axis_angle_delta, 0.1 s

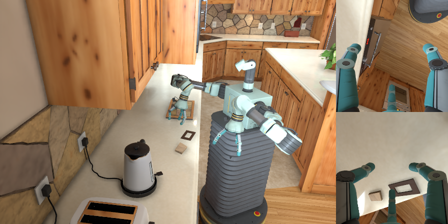R 455 -162 84, 31 4 -95, -91 29 -29, 86, tips 0 -51 147, 44 25 146, -44 26 147. L 363 320 147, 17 5 -98, -89 -42 -18, 142, tips 0 82 147, 71 -41 147, -71 -41 147. Base. Camera 1100 1232 891, -34 -83 -44, -92 38 1

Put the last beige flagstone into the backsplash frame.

right position: 2.9 8.5 -0.3; rotation: 0.92 0.28 0.27 3.7; gripper: 8.7; thumb: 0.0 0.0 0.0; index: 0.0 0.0 0.0; middle: 0.0 0.0 0.0
left position: 0.0 0.0 0.0; rotation: -1.00 0.02 -0.07 0.1; index: 0.0 0.0 0.0
base: 0.0 0.0 0.0
